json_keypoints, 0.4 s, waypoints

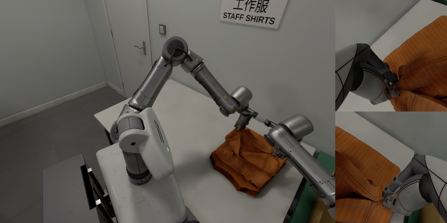R 660 -121 160, -18 -1 -98, 98 5 -18, 0, tips 17 43 134, 26 54 136, 3 51 135, -12 50 131. L 643 73 170, -18 -1 -98, -98 -8 18, 0, tips 17 -41 135, 26 -56 136, 5 -55 137, -11 -52 132. Base. Camera -4 -257 792, 40 67 -63, 85 -53 -2
{"right": {"points": [681.6, -119.8, 278.1, 649.9, -121.3, 162.0, 669.5, -120.3, 158.3], "thumb": [17.3, 43.0, 134.3], "index": [26.5, 53.7, 135.6], "middle": [2.5, 51.3, 134.5], "ring": [-11.5, 49.5, 131.1]}, "left": {"points": [664.1, 74.5, 288.1, 632.9, 72.0, 171.8, 652.5, 73.5, 168.2], "thumb": [17.0, -41.3, 134.8], "index": [25.7, -55.6, 136.0], "middle": [5.1, -54.8, 137.0], "ring": [-11.2, -51.7, 131.8]}, "base": [0.0, 0.0, 0.000]}

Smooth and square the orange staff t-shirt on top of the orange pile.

{"right": {"points": [675.8, -121.4, 281.1, 644.0, -122.7, 165.0, 663.6, -121.8, 161.3], "thumb": [22.2, 82.6, 113.1], "index": [18.4, 30.2, 123.7], "middle": [5.7, 41.8, 128.0], "ring": [-11.4, 51.8, 131.6]}, "left": {"points": [664.2, 74.5, 288.1, 632.8, 71.9, 171.9, 652.4, 73.4, 168.3], "thumb": [23.0, -82.5, 112.4], "index": [19.4, -32.0, 123.9], "middle": [5.2, -39.3, 128.6]}, "base": [-0.4, 0.0, 0.000]}
